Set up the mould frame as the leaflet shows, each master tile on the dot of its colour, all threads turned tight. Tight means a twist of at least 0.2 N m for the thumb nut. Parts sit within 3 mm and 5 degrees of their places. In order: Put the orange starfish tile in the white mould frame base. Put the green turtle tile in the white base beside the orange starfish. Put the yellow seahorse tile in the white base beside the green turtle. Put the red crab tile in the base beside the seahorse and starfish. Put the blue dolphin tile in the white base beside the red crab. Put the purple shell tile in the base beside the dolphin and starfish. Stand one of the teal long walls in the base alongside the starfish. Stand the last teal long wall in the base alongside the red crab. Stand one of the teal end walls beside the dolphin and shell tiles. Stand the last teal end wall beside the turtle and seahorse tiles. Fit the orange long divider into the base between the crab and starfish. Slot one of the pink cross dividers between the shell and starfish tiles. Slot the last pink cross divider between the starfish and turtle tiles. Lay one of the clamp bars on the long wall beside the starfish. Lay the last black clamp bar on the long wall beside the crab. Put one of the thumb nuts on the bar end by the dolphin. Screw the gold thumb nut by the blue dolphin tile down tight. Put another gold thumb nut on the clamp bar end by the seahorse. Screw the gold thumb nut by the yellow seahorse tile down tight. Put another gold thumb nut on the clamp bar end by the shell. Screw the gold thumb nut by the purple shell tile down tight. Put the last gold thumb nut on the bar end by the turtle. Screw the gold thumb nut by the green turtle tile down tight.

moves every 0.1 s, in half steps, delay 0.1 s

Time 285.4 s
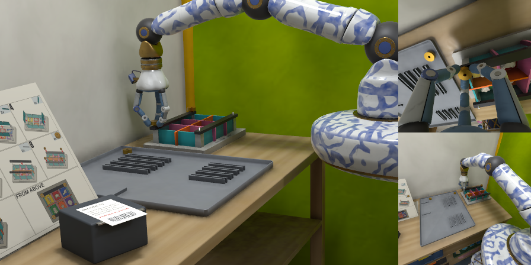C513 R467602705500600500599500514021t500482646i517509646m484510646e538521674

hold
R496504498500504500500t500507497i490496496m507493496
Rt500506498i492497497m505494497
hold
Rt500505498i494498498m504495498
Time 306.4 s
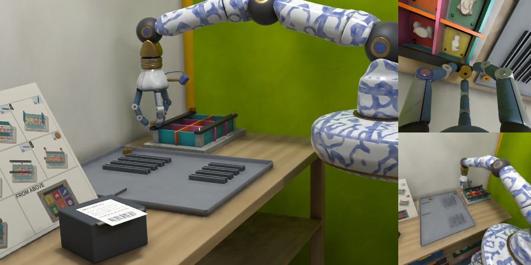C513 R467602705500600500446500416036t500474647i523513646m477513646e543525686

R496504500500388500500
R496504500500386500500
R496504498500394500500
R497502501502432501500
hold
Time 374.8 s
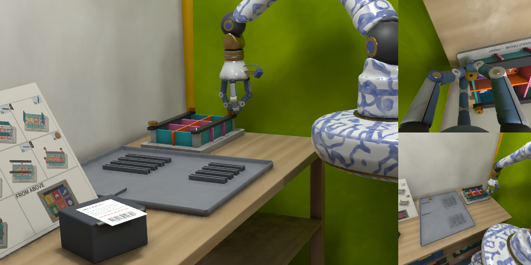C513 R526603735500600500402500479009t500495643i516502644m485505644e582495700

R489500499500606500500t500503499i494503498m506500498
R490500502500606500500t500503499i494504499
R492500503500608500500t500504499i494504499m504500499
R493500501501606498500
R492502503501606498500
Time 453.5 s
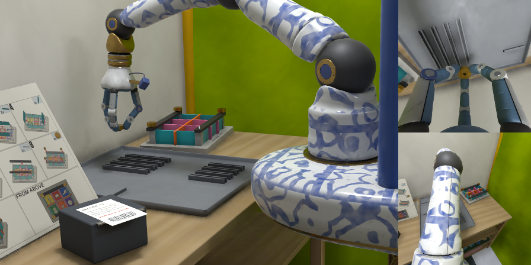C513 R451593657492600496409491460021t500481646i516509646m484509646e523510618

R605502577500406500500
R605502577500404500500
R607502578500404500500
R607502578500408500500
R606502575500418500500
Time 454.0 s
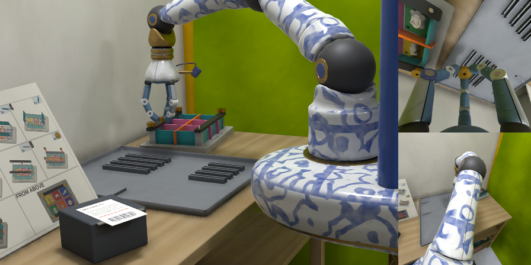C513 R478593677498600491471491405021t500481646i516509646m484509646e539513630

R600504570501436498500
R586508562503462499500
R564514547502482501500
R538518527500492500500
R520518514
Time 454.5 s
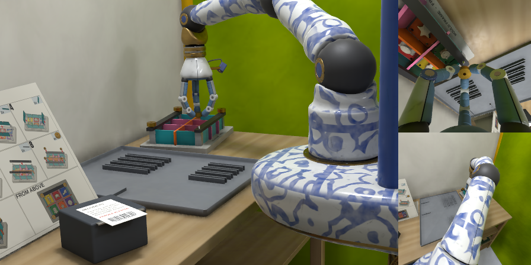C513 R499595692501600491510491401021t500481646i516509646m484509646e550517636

R508514506
R504510502i490494495m510493495
hold
hold
hold
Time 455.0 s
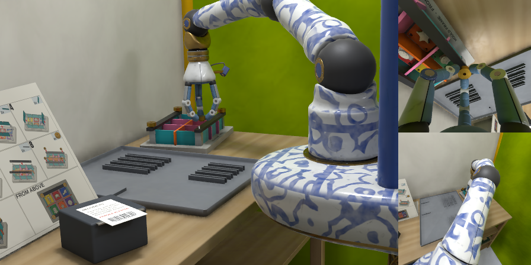C513 R500597693502600492511491401021t500481646i516509646m484509646e550519637

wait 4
R505500503
R507500503
hold
hold
R502502501
R497506497
R491512491
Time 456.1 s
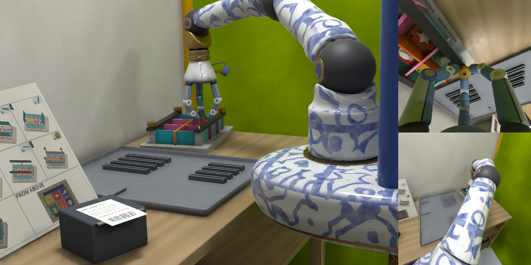C513 R501597693502600492511491401021t500481646i516509646m484509646e551519637

R490514493
R495514496
R501516498
R502516501
R502512501
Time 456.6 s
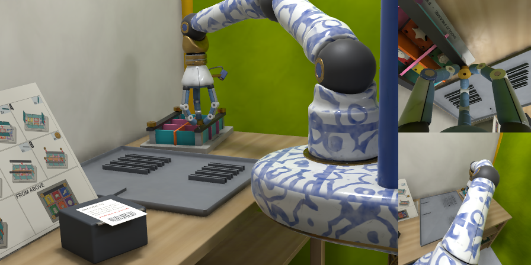C513 R499600692502600492511491401021t500481646i516509646m484509646e550520637

R502510501
hold
R501510503
hold
hold
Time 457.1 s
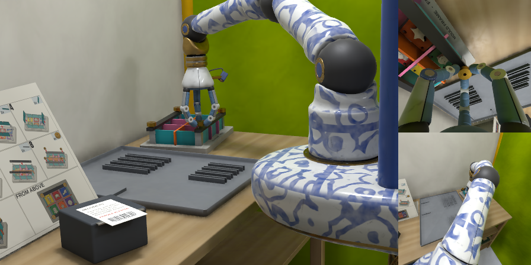C513 R499601692502600492511492401021t500481646i517509646m484509646e550520637

hold
R502506501
R502502501
R500500500
R497500501
hold
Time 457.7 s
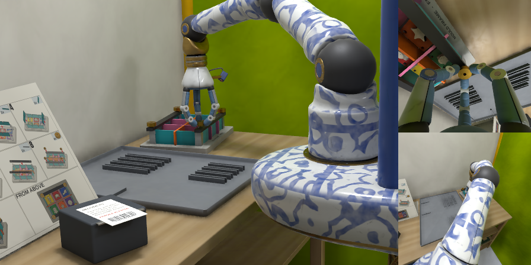C513 R499601692502600492511492401021t500481646i517509646m484509646e550520637

R497502501
R500502500
R503502499
hold
hold
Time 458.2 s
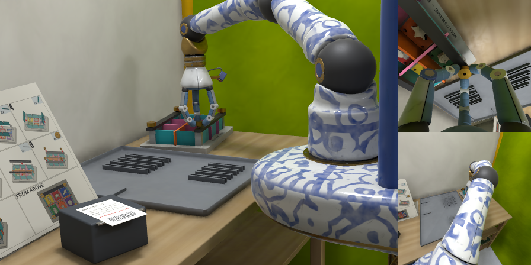C513 R498601691502600492511492401021t500481646i517509646m484509646e549520637

R504502502
R503504503
R501506503
R502508501
hold
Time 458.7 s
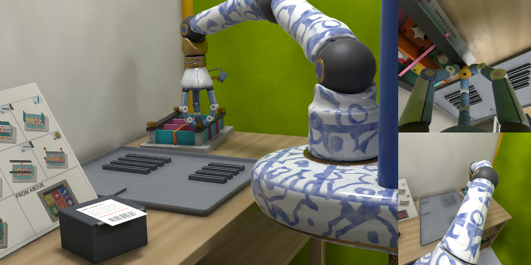C513 R498601691502600492511491401021t500481646i517509646m484509646e549520637

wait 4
Rt500504499i495497498m505497498
Rt500499500i499500500m501500500
Ri501500500m499500500
Rt500498500i501501500m499501500
Rt500498500i502501500m498501500
Rt500497500i502501500m497501500
R502502501t500496500i504502500m495503500
Ri503502500
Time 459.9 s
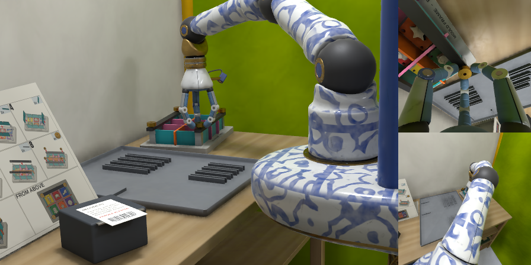C513 R498602691502600492511491401028t500477646i520511647m481511647e549520637

R502502501
Ri501501500
R502502501505500503500e508486497
R504502500514500504500e521466492
R505502498516502503500
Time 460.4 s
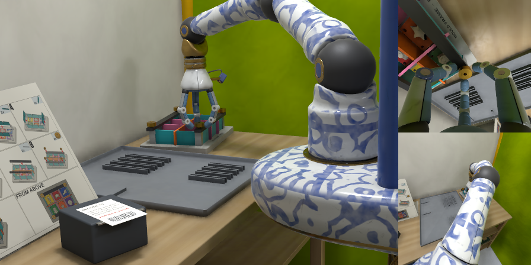C513 R498602691501600494511494401035t500475646i522512647m478513647e550520637

hold
hold
hold
R504502502
hold
hold
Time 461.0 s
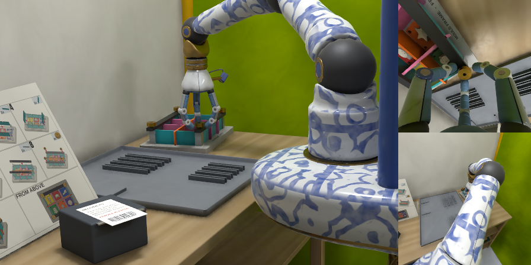C513 R498602691500600500510500401035t500475646i522513647m477513647e553515636

Rt500504501i495498500m505497500
hold
Rt500504500i495497500m505497499
Rt500506500i495497500m506497500
Rt500506500i495497500m505497500
Rt500501499i498499499m501499499
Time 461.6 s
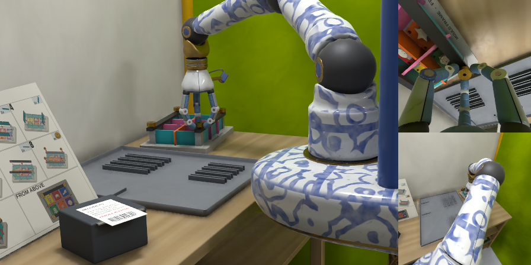C513 R498602691500600500510500401024t500480647i517510647m483510647e553515636

Rt500503498i494496497m505497497
Rt500507496i490494494m510495494
Rt500509496i488493494m512494494
hold
R502500501500522500500
R502500501500564500500m510494495
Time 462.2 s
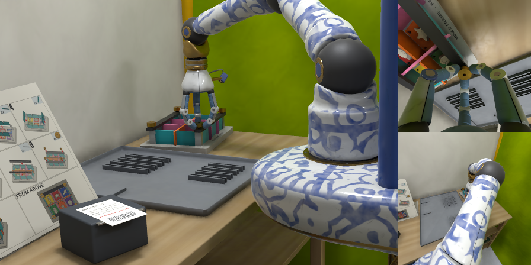C513 R498602691500600500510500401021t500481646i516509647m484509646e553515636

R502502501499598502500
R502502501499610502500
R502500501500610500500
R502502501500610500500
R503502499498610499500
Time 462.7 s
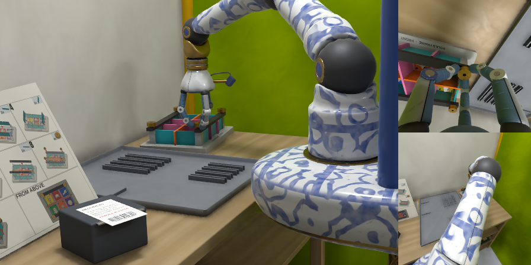C513 R498602691500600500436500423021t500481646i516509647m485509646e550512634

R503502499498608499500
R503502499498608499500e481492489
R501502498500610500500
R501502498500612500500
R501502498500610500500
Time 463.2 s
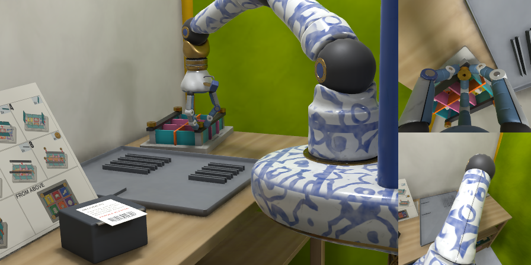C513 R499602692500600500401500511021t500481646i516509646m484509646e545510631

R501502498497610501500
R501502498497610501500
R501502498498610499500
R501502498500612500500
R501502498500610500500
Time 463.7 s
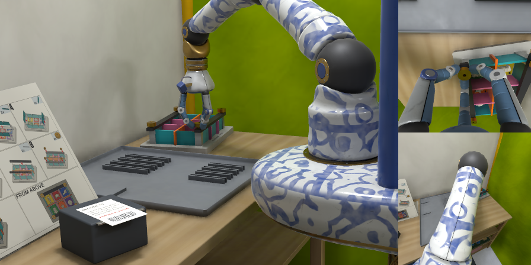C513 R499602692500600500454500589021t500481646i515509646m483510646e540509628

R502502496498608499500
R502504496498610499500i489494494m511492494
R501504498498610499500
R501504498500610500500
R499504497500610500500e480498486
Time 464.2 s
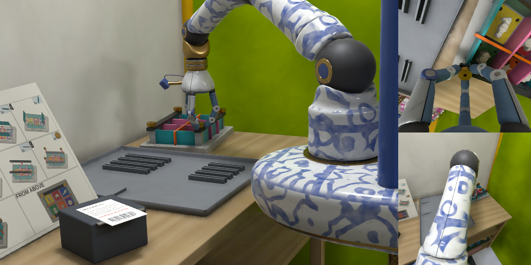C513 R499602692500600500550500587021t500482646i516510647m484510646e534509625

R500504496498610499500
R500504496497610501500
R502504496498610499500
R502504496498612499500
R500504496498610499500
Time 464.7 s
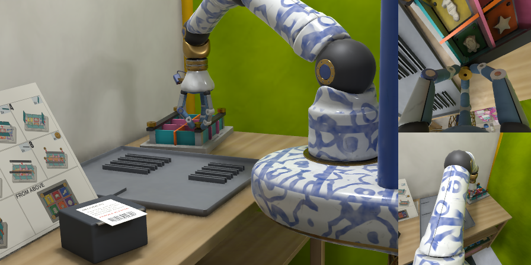C513 R499602692500600500600500506021t500482646i517510647m485510646e530509623

R500504496498610499500
R500504496498586499500i486495494m508492496
R499504497498544499500
hold
hold
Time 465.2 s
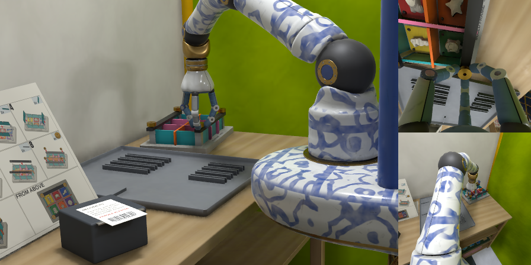C513 R499602692500600501574501433021t500481646i518509647m486509646e525511621

hold
Rt500504499i493498498m504497498
Rt500501500i499500500m501500500
Rt500499500i501500500m499500500
Rt500498500i501501500m498501500
Rt500498499i501501499m497501499
R503504499t500497499i501501499m497502500
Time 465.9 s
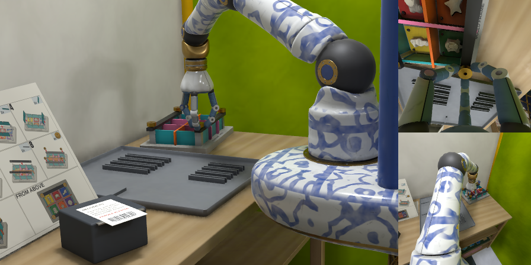C513 R498602691500600500574500433026t500479647i521510647m484510646e525511620

Rt500496500i502503499m494503500
hold
hold
hold
R503502503t500499500
R506500507
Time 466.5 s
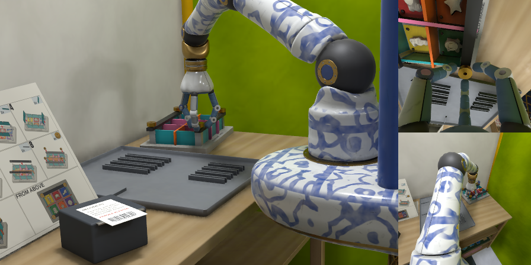C513 R499602691500600500574500433035t500475646i523513646m478513646e525511620

R506500507500476500500
R505500504501434503500
R504502502501402503500
R502500501502392501500
R501500503502390501500
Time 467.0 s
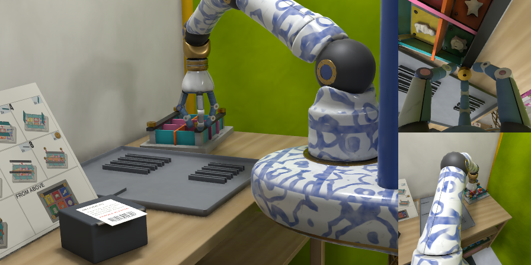C513 R499602692499600500595501468036t500474646i523514646m478513646e528510622

R499500502501388503500i501496500
R504502502499390502500
R504500502500390500500
R502502501502392501500
R502502501501392503500
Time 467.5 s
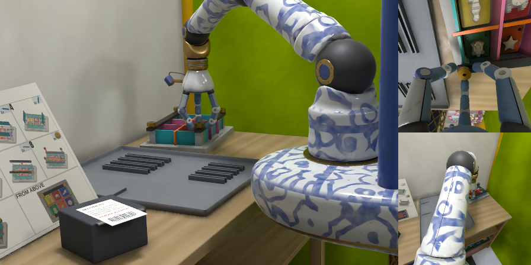C513 R499602692500600500579500562035t500474646i523513646m478513646e532509624

R504500502499390502500e522496510
R504500502500388500500
R504502502502388501500
R502502501502390501500
R502500501500392500500
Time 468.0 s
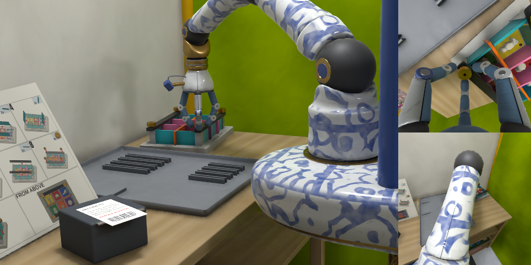C513 R499602692500600500491500600035t500474646i523513646m478513646e538509627

R504502502500390500500
R504502502500390500500
R502502501500390500500
R502500501500390500500
R502500501499390502500
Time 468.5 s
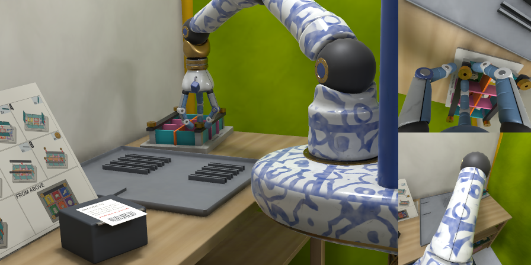C513 R499602692500600500412500548035t500474646i523513646m478513646e543509630

R504502502499392502500e519508511
R504502502502392501500
R504502502502390501500
R502500501500390500500
R502502501500390500500
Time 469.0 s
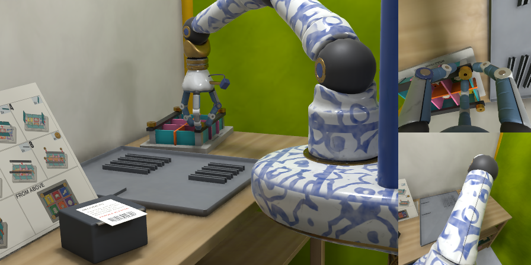C513 R499602692500600500412500453035t500474646i523513646m478513646e548511633

R502502501500390500500
R504502502502390501500
R504502502502390501500
R504500502500414500500e512510508
R502500501500456500500
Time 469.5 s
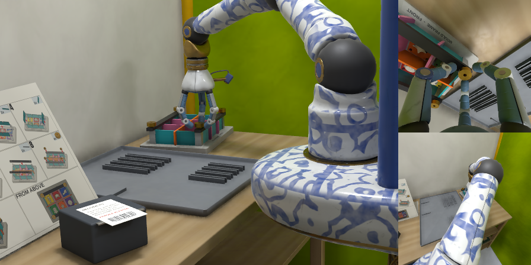C513 R499602692500600500491500400035t500474646i523513646m478513646e552514635

hold
hold
Rt500502500i498499500m501499500
Rt500505500i496498500m503498500
hold
